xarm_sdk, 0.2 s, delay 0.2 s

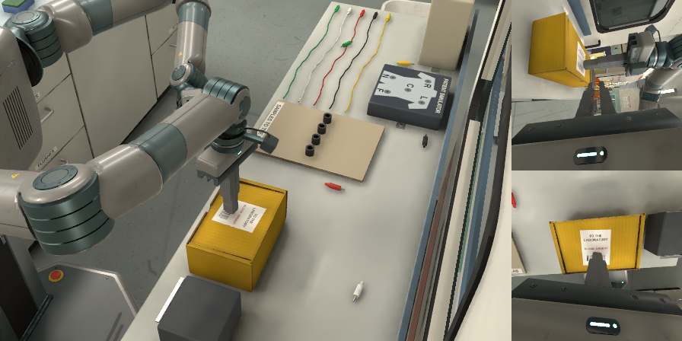R 604 0 109, 0 0 -100, -34 -94 0, 0. L 526 63 143, 41 -90 -14, 6 -13 99, 13. Base. Camera 849 -760 956, -18 71 -69, 97 24 0
right.set_servo_cartesian([603.6, 0.2, 108.7, -179.9, -0.2, -20.0])
right.set_gripper_position(0)
left.set_servo_cartesian([526.0, 62.7, 143.3, 98.0, -0.2, 24.7])
left.set_gripper_position(88)
base.move(0.0, 0.0, 0.0)

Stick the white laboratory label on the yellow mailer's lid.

right.set_servo_cartesian([596.3, 1.7, 96.9, -180.0, 0.0, -19.9])
right.set_gripper_position(15)
left.set_servo_cartesian([526.3, 62.7, 143.0, 98.0, -0.2, 24.7])
base.move(0.0, 0.1, 0.0)
